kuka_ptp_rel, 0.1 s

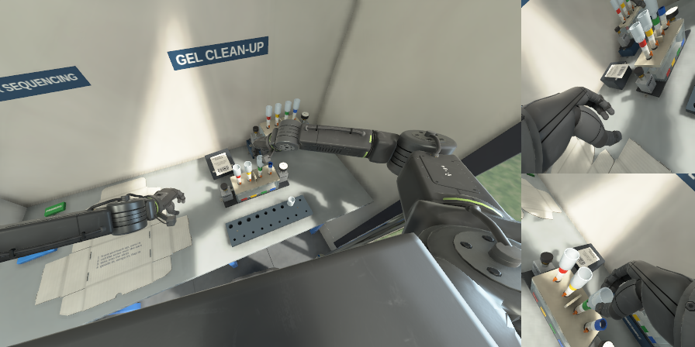R joints 64 47 -83 108 46 -53 42, 524 -117 1020, -1 3 -100, 89 46 1, 21, tips 12 22 105, 20 56 105, 5 56 105, -8 36 47, -18 34 43. L joints 85 63 -123 129 20 -49 81, 417 195 983, 0 0 -100, -95 30 0, 28, tips 13 -19 105, 20 -60 106, 5 -60 105, -8 -34 55, -18 -33 50. Torso joints 876. Base. Head -14 56. Camera 123 -17 1533, 54 -13 -83, -24 -97 0

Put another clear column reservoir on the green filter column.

R: PTP_REL {A1 -0.30, A2 -0.12, A3 -0.06, A4 -0.27, A5 -0.30, A6 0.27, A7 0.02}
R: GRIP(6.7)
L: GRIP(27.9)
